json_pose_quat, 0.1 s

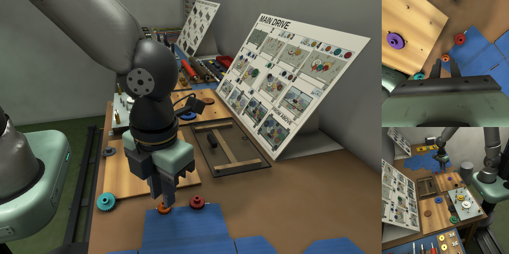R 379 -188 42, 0 0 -100, 60 -80 0, 21. Base. Camera 363 -484 362, 19 83 -53, 97 -24 -2
{"arm": {"position": [0.379, -0.188, 0.042], "rotation": [0.001, -0.948, -0.319, -0.001], "gripper": 0.021}, "base": [0.000, 0.000, 0.000]}

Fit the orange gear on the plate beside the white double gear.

{"arm": {"position": [0.379, -0.188, 0.028]}}
